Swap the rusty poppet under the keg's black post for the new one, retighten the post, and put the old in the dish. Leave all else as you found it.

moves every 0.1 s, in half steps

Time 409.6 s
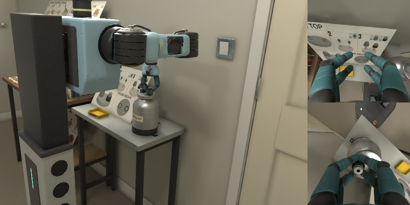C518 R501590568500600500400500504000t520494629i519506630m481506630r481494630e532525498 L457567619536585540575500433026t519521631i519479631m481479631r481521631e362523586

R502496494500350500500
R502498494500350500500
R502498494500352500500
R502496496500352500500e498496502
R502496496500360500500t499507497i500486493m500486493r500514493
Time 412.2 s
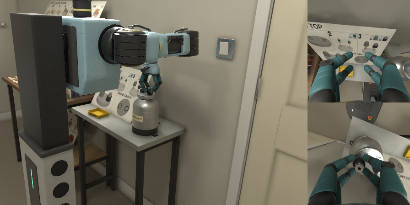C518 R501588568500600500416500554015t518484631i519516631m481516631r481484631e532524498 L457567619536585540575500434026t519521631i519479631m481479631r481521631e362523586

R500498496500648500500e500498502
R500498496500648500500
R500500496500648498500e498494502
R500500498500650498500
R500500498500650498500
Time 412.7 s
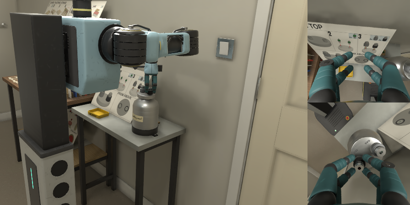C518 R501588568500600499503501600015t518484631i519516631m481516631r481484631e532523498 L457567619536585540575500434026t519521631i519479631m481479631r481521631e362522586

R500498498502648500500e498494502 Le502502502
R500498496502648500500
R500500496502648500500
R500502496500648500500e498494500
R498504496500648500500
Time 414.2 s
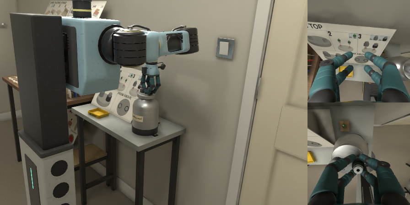C518 R501590568500600499567500426006t518486631i519509632m481508632r481492632e531522499 L457567619536585540575500434026t519521631i519479631m481479631r481521631e362523586

Rt500511495i500486492m500486492r500516491
R500500498500484500500t500512495i500484491m500484491r500518490
R500498496500456500500t500508497i500487494m500487494r500514493
R500498496502420500500
R500498496502390500500e500498500
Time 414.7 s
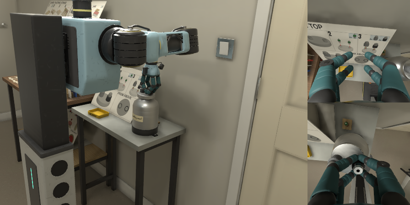C518 R501590568500600499580500441000t519492629i519506630m481506630r481494631e531522499 L457567619536585540575500434026t519521631i519479631m481479631r481521631e362523586

R498498496500368500500i500487494m500487494r500515493
R498498496500358500500t499507497i500485493m500485493r500517492
R498498496500354500500t499509496i500484491m500483491r500519490
R498498496500352502500i500483490r500520489e502508500
R498498496500352502500t499509496i500483490m500484491r500518490
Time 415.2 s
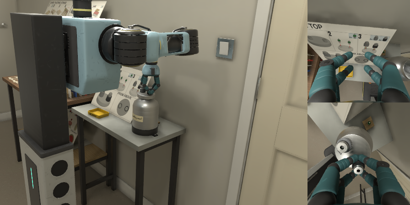C518 R501590568500600500595500531000t519494629i519505630m481503630r481496630e532523498 L457567619536585540575500434026t519521631i519479631m481479631r481521631e362522586

R500496496500352500500i500483491
R500496496500350500500e500502502
R500496494500350500500
R500496494500350500500
R500496494500352502500e500500502
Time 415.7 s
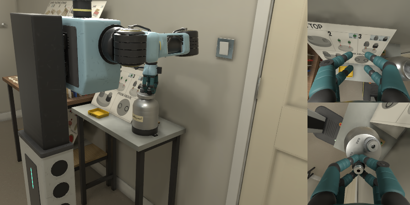C518 R501590568501600500522500598000t519494629i519506630m481503630r481496630e532524498 L457567619536585540575500434026t519521631i519479631m481479631r481521631e362523586

R500496494500352502500
R500496494500352500500
R500496494500352500500
R500496494500352500500e498500502
R500496494500352500500
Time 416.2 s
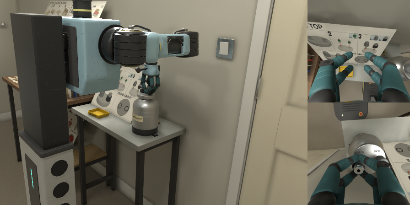C518 R501590568500600500428500569000t519495629i519506630m481503630r481497630e532525498 L457567619536585540575500434026t519521631i519479631m481479631r481521631e362523586

R500496494500352500500
R500496494500352500500e496498506
R500496494500352500500
R500496494500350498500
R502496494500350498500
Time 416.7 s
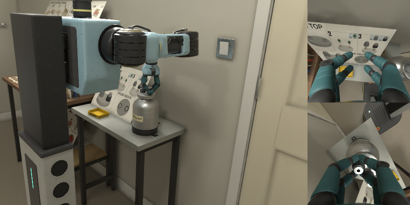C518 R501590568500600500401500484000t519495629i519506630m481503630r481496630e532525498 L457567619536585540575500434026t519521631i519479631m481479631r481521631e362523586

R502496494500352500500e498502502
R502496494500352500500
R502496494500360500500t499506497i500485492m500487493r500515492
R502496496500376500500t499500499i500495496m500497497r500505496e498498500
R502496496500406500500t499493502i500506500m500508501r500493500
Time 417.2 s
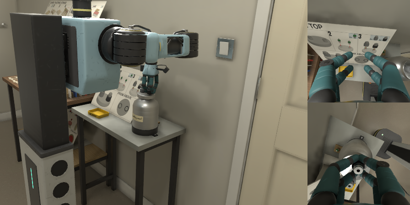C518 R501590568500600499469499405000t519493629i519505630m481503630r481495630e532525498 L457567619536585540575500433026t519521631i519479631m481479631r481521631e362523586

R502498496500442500500t499491502i500510501m500512502r500489501
Rt499491502i500510501m500513502r500489501
Rt499492502i500510502m500513502r500489501
Rt500495501i500504501m500506501r500492501
Rt501500500i500501500m500501500r500496500
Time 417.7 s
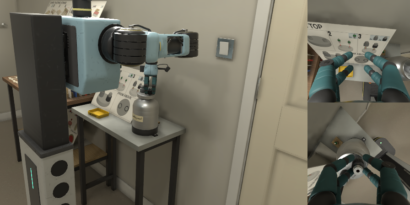C518 R501590568500600499494499400018t518483632i519517631m481518631r481482631e532525498 L457567619536585540575500433026t519521631i519479631m481479631r481521631e362522586

R500498498502506500500i500499500m500498500r500501500
R500496498502530500500r500503500
R500494496502562500500t500501500i500499500
R500494496500596500500e498494504
R498494496500622500500
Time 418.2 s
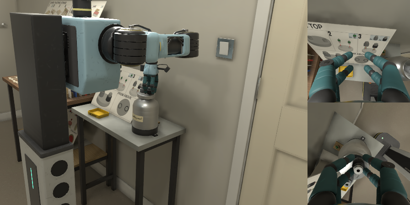C518 R502589568500600500467500406016t519484631i519516631m481516631r481484631e532525498 L457567619536585540575500434026t519521631i519479631m481479631r481521631e362522586

R498494498500638500500
R498494498500644500500
R500494496500648500500e498494504
R500494496500648500500
R500496496500648500500
